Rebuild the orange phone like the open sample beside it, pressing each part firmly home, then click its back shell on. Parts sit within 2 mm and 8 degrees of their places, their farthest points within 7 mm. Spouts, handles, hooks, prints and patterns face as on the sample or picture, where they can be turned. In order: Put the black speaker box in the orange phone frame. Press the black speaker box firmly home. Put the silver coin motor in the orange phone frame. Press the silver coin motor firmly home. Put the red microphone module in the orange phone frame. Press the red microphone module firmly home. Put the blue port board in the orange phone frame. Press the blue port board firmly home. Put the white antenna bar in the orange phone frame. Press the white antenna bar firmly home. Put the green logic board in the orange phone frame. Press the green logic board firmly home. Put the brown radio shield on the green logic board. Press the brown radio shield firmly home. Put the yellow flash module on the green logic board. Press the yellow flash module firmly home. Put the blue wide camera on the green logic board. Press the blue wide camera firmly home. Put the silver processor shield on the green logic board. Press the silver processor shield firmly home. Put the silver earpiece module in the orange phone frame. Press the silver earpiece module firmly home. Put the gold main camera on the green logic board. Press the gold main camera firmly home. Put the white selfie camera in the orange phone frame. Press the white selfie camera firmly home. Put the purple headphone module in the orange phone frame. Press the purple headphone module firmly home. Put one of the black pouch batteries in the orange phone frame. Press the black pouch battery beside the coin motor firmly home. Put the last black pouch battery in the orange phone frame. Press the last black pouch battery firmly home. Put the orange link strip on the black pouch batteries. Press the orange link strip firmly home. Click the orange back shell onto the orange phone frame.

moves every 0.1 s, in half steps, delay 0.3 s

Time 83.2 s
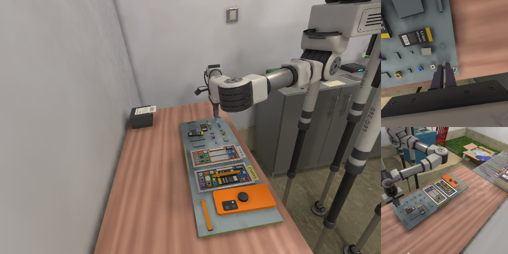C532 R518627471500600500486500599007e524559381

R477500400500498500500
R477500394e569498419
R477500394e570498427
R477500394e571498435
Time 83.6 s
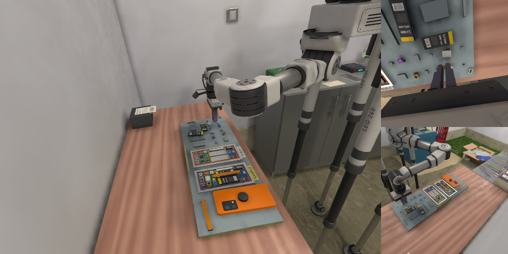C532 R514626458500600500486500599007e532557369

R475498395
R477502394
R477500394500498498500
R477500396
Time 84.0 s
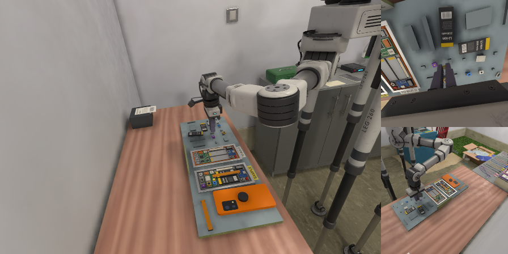C532 R509626436500600500485500599007e546557354

R478500402
R482502416
R484502432
R489506453
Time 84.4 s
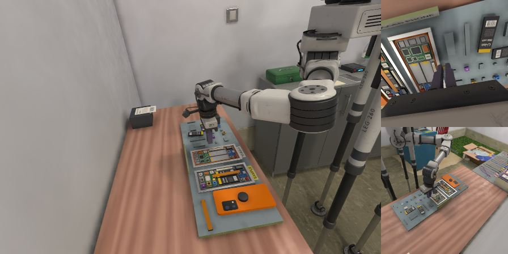C532 R504626415501600500485500599007e560555344

R494510471
R496510486
R497506494498498502500
hold
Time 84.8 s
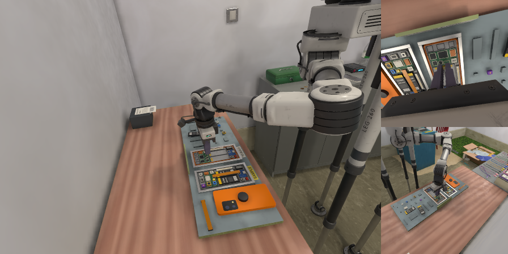C532 R501626400501600500485500599007e567555340

R500502500
hold
hold
hold
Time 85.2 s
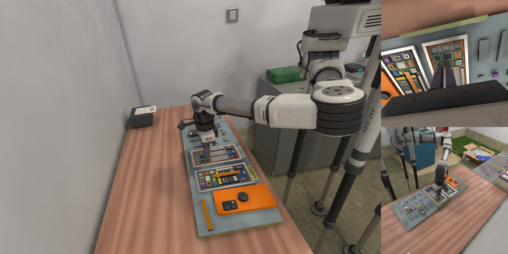C532 R500628399500600499484501599007e568555340

R500504500500504500500
R498508500500508500500
R498510500
R498510500
R500510500
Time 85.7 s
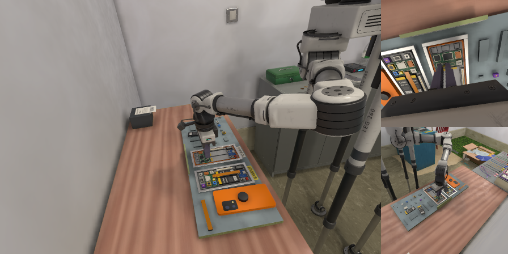C532 R500628398500600499485501599007e568555340

R500508500500500500506
R500504500
hold
hold
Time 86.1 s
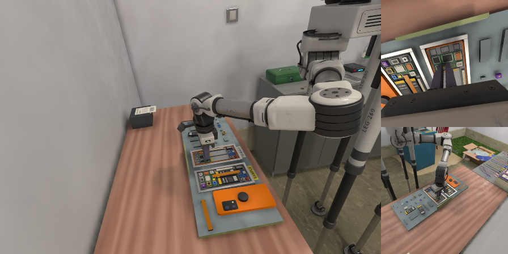C532 R500630399500600500487500599007e568556340

hold
hold
R500492500
R500486500
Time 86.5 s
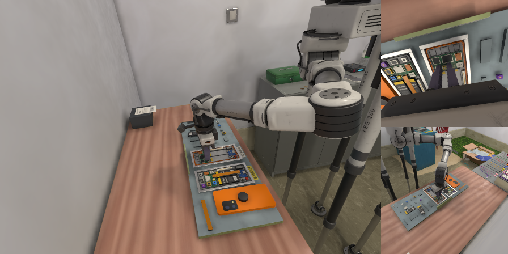C532 R500631399500600499487500599013e568557340

hold
R502496500
hold
R500500500500500500487
hold
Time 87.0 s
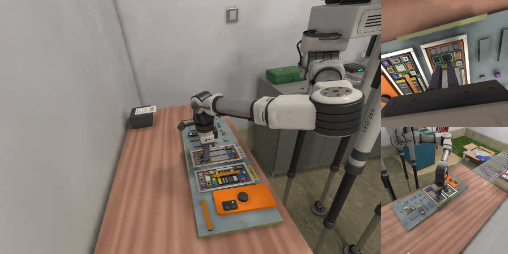C532 R500629399500600499487501599013e568555340

hold
hold
hold
hold
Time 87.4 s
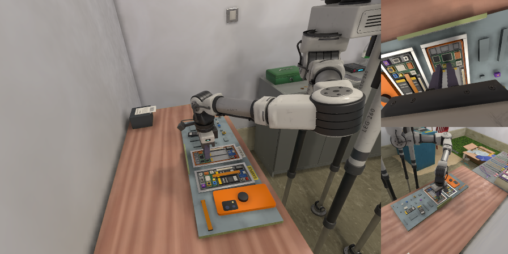C532 R500629399500600499487501599005e568555340

R500502500
R500508500
R500518500
R500524500
R500530500
